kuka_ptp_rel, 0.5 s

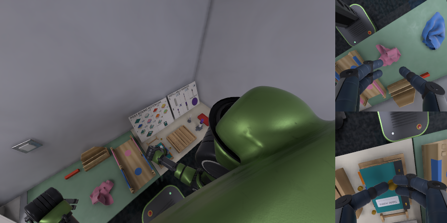R joints -18 -11 91 -36 -98 -63, 350 -200 858, 0 0 -100, 14 99 0, 8, tips 0 -13 129, 12 11 130, -12 14 131. L joints 13 -11 129 -26 -87 -143, 402 342 1084, 0 0 -100, 57 82 0, 32, tips 0 25 145, 12 -24 147, -12 -24 147. Torso joints 813. Base. Head -39 50. Camera 93 -47 1814, 50 -40 -77, -62 -78 0

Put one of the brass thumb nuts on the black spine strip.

R: PTP_REL {A1 -1.91, A2 -7.53, A3 3.33, A4 1.26, A5 37.63, A6 -41.81}
R: GRIP(0.0)
L: PTP_REL {A1 0.00, A2 0.12, A3 -0.15, A4 0.00, A5 -0.01, A6 0.00}
L: GRIP(31.7)
